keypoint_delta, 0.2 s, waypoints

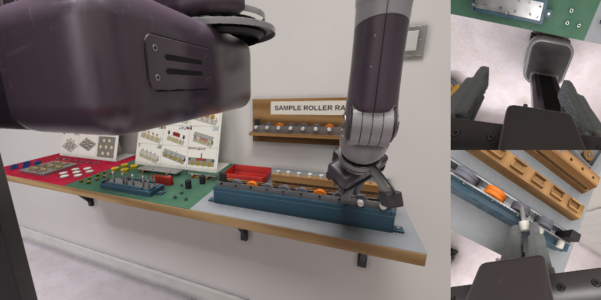R 263 229 518, 22 76 62, 88 -42 20, 12. L -305 15 715, 0 100 0, 91 0 -41, 94. Base. Camera 326, -1 24 97, 100 4 0

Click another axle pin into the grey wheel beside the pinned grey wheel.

R480518491513494503496514483 L500500500500500500500500500 B500500500
